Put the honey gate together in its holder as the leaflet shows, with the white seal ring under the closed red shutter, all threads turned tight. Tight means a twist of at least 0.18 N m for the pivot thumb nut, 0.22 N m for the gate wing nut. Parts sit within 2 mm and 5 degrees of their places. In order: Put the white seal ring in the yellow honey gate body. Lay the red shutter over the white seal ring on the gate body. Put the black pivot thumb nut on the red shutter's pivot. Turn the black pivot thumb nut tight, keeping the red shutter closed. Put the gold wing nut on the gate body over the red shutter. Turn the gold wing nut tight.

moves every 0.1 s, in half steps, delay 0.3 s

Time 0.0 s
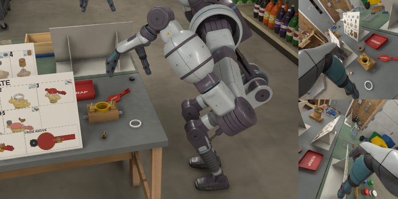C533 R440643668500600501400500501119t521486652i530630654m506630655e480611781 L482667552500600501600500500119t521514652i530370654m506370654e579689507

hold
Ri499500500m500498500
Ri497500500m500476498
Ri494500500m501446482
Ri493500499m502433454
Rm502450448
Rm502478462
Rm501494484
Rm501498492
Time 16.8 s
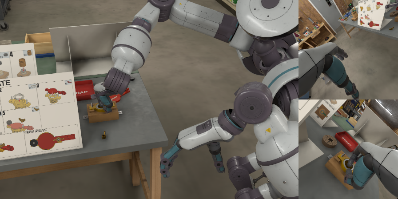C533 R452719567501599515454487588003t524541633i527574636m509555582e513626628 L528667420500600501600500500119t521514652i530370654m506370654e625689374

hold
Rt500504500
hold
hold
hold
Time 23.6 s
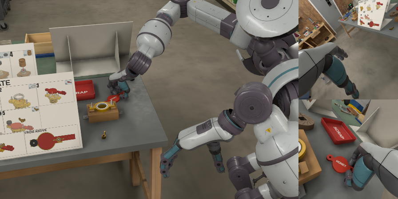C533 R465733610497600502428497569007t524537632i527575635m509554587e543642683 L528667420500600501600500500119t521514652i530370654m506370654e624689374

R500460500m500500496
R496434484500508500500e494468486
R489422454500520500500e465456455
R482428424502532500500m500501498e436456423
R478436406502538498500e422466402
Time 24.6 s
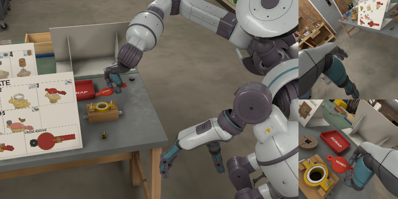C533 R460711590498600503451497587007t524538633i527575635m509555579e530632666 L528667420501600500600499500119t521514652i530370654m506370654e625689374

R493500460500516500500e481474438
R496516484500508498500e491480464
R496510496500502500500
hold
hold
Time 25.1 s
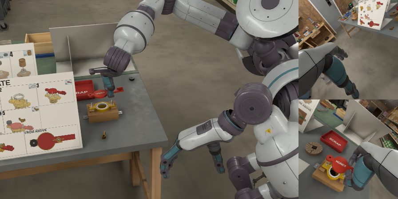C533 R457705574499600504474496596007t524538633i527575635m509555579e519622641 L528667420501600501600499500119t521514652i530370654m506370654e624689374

hold
R504516502498500498500
R508532504494502498500
R508540504
R504530502
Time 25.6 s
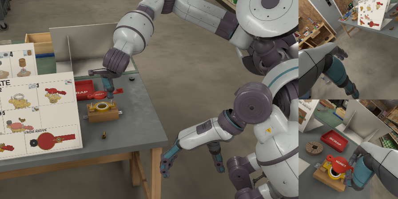C533 R457706574499600504474496597007t524538633i527575635m509555579e519621639 L528667420501600501600499500119t521514652i530370654m506370654e625689374

R502520500
R500514500
R500508502
R498506502
R500504500e500498498
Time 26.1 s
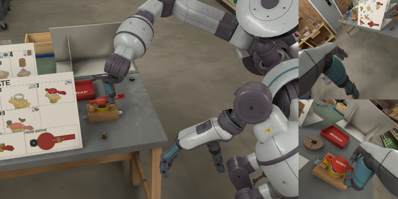C533 R458714574500600501475499597007t524538633i527575635m509555579e518625641 L528667420501600501600499500119t521514652i530370654m506370654e625689374

R500504498e500498498
R502502496e500498498
R500502496e498502496
R500504500e500500500
hold
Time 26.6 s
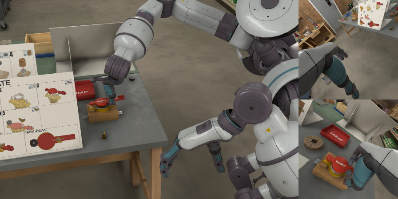C533 R458715574500600501475499597007t524538633i527575635m509555579e518626641 L528667420501600501600499500119t521514652i530370654m506370654e624689374

R500502502
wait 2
R500506498500504498500
R500512496
R500514496500504500500
R502512498
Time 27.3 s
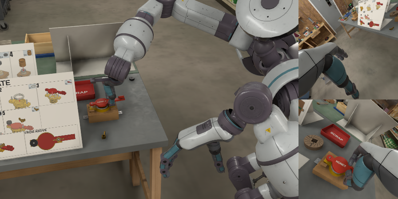C533 R458716574500600501475499597007t524538633i527575635m509555579e518626641 L528667420501600501600499500119t521514652i530370654m506370654e624689374

R502510500500502500500
R500510500t501507497i502492496
Rt500502499i500497499
Rt500499500i500501500
hold
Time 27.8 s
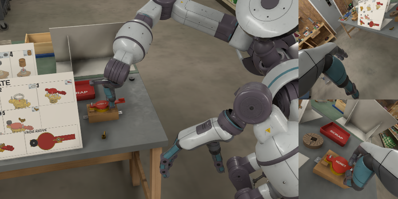C533 R458718573500600501478499597007t524538633i527575635m509555579e517628640 L528667420501600501600499500119t521514652i530370654m506370654e624689374

Rt500499500i500502500
Rt500499500
Rt500497500i499503500
Rt500493500i498509500m500499504
Ri498510500m500500507
Rt500498500i499508500m500500507
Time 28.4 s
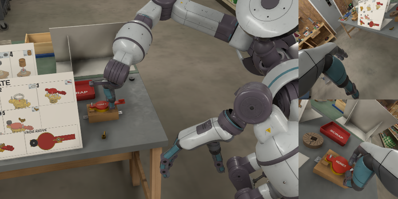C533 R458719573500600501478499598010t524535633i527577635m509555579e517628639 L528667420501600501600499500119t521514652i530370654m506370654e624689374

Ri500501500m500500508
Rt500502500m500500507
Rm500499506
hold
hold
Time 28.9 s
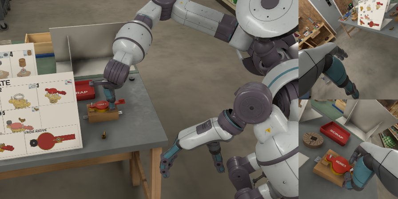C533 R458719573500600501478499598020t524531633i525586635m509555588e517628639 L528667420501600501600499500119t521514652i530370654m506370654e624689374

R500478500m500500501
R500456500e510474506
R500440500e512466504
R502442500e512468504
R500450500e510472502
R500464500
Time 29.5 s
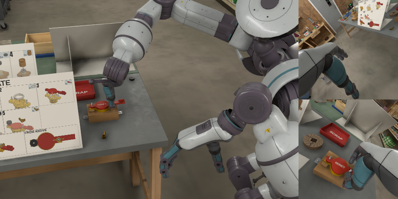C533 R458715573500600501478499598018t524531633i525585635m509554593e517626640 L528667420501600501600499500119t521514652i530370654m506370654e624689374

R500480500
hold
hold
hold
Rt501500502i500501503m500500501
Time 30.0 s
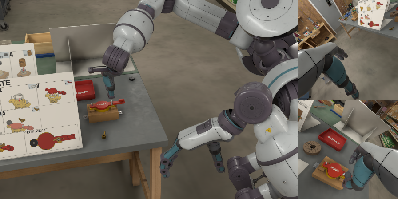C533 R458705573500600501478499598018t524531633i525585635m509554593e520620640 L528667420501600501600499500119t521514652i530370654m506370654e625689374

Rt501493509i500510512m499502513
Rt501480519i501527519m498512538
Rt500467518i505538515m499547556
Rt500467510i505533505m501571546
Rt498475501i507517500m502563523
Rt497488499m502531503
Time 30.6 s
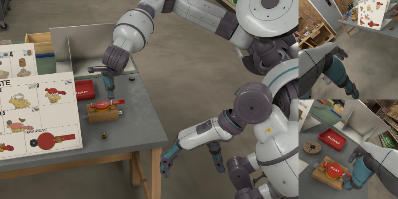C533 R458705573500600501478499598042t525519648i525605652m507558619e520620640 L528667420501600501600499500119t521514652i530370654m506370654e625689374

Rt497493498i503501500m501512499
hold
hold
R507494526500480500500t500506502i500494501m500493501
R513486556500458500500t500510502i500490501m500489500
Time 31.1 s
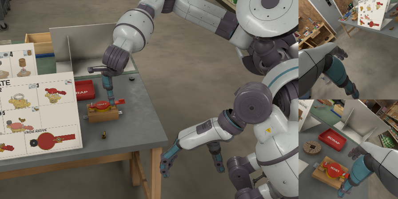C533 R458705573500600501478499598119t522487652i533629654m509628654e520620640 L528667420501600501600499500119t521514652i530370654m506370654e625689374

R520478586500442502500t500512501i500488500m500488500e571484618
R524476597498434502500t500510500i500489500m500489500e589490634
R526478601500430502500t500509499i500490500m500490500e605498644
R524478599500428502500t500510500i500490500m500489500e617514645
R524482599500428502500t500511500i500489500m500489500e627530641
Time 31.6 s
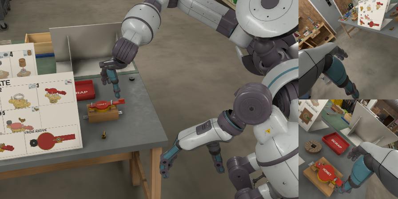C533 R461702585500600502451499587100t522498654i533617655m509618654e527618653 L528667420500600501600500500119t521514652i530370654m506370654e625689374

R524490601498428502500t500511500i500489500m500489500e637548635
R524500601498428502500t500511500i500489500m500489500e641562623
R522510601498430502500t500510500i500489500m500489500
R522522597498430502500t500509500i500489500m500488500e634600595
R520528598496432502500t500509500i500495500m500495500e628610579
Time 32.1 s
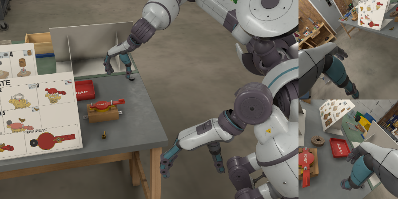C533 R467698610499600502409498541068t522513653i533601655m509601654e556623688 L528667420500600501600500500119t521514652i530370654m506370654e625689374

R520534596496436502500t500509500i500495500m500495500e613594557
R518534592498440502500t500500499i500498500m500499500
R518534586498442502500t500504499i500494499m500494499
R518534582498442500500t500501500i500498500m500498500
R514528574496450500500t500502500m500499500
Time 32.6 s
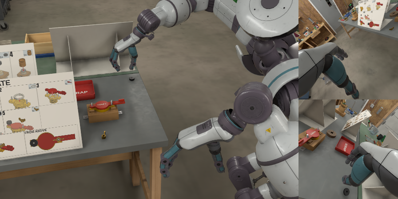C533 R472704633497600501401497483042t522527653i533589655m509589654e587645709 L528667420500600501600500500119t521514652i530370654m506370654e625689374

R509522558496460500500t500508499i500497500m500497499
R505514538498474500500t500501500i500501500m500501500
Rt500503500i500499500m500498500
Rt500497501i500502500m500502501
hold
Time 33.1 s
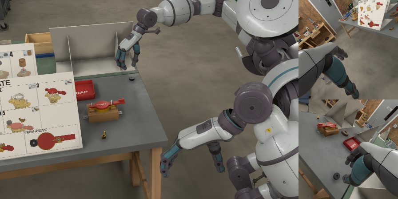C533 R476711651497600498418496444034t522531652i533585654m509585654e601653714 L528667420500600501600500500119t521514652i530370654m506370654e624689374

R500500500
R502504500
R510520490
R516538480
R517552478
R514556484
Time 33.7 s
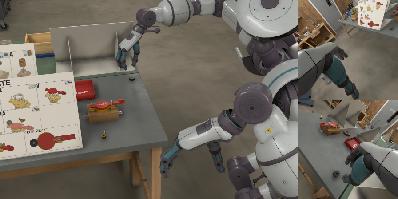C533 R476712652497600498419496441037t521529653i533586654m509587655e602654714 L528667420501600501600499500119t521514652i530370654m506370654e624689374

R508550492
R502538496
R500520500
hold
hold
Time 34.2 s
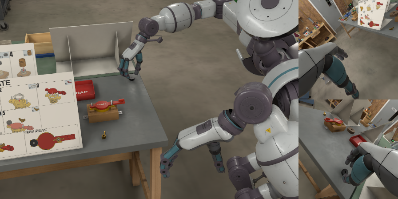C533 R480723648497600498419497442037t522529653i533586654m509587655e602656714 L528667420501600501600499500119t521514652i530370654m506370654e624689374

hold
R500502500
R500504500
R500506500
R500508500
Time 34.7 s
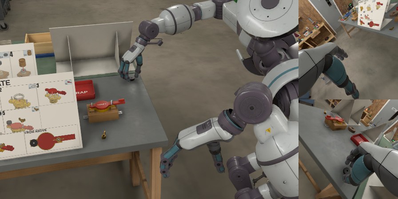C533 R480726648497600498419497441037t522529653i533586654m509587655e602656714 L528667420501600501600499500119t521514652i530370654m506370654e624689374

R500508500
R500508500e496494502
R500508500
R500500500
hold
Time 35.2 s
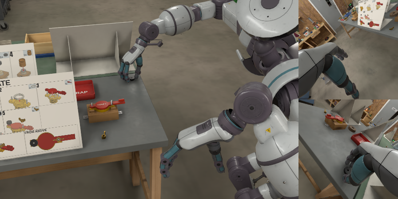C533 R480727648497600498419496442037t522529653i533586654m509587655e602657714 L528667420501600501600499500119t521514652i530370654m506370654e624689374

hold
hold
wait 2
Rt500503500i500498500m500497500
Rt500506500i500496500m500495500
Rm500495500
